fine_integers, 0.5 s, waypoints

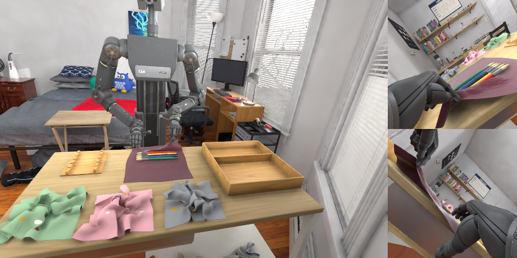R 296 -87 -12, 71 0 -71, 71 0 71, 72, tips 13 -3 104, 17 81 105, 3 82 105, -11 82 102, -24 82 89. L 340 80 49, 44 -17 -88, -90 0 -44, 0, tips 8 -50 101, 18 -39 104, 5 -63 104, -9 -36 47, -18 -35 43. Base. Camera 1273 -71 499, -89 26 -37, 25 96 8
29646,-8713,-1231,17614,17580,7259,7236,1261,-340,10445,1725,8143,10542,304,8169,10536,-1053,8195,10191,-2377,8218,8882,34004,8023,4930,-19845,20682,-6424,0,850,-4962,10069,1813,-3874,10438,527,-6259,10415,-887,-3586,4667,-1827,-3511,4262,0,0,0

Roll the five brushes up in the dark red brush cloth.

30083,-8619,-831,16678,16672,8205,5555,1274,603,10454,1720,7325,10541,308,7253,10535,-1049,7097,10188,-2317,7685,9144,34085,7975,4910,-19808,20665,-6464,0,1461,-5851,9685,1627,-3007,10062,531,-6298,10407,-906,-3608,4635,-1766,-3428,4325,-8,-4,0
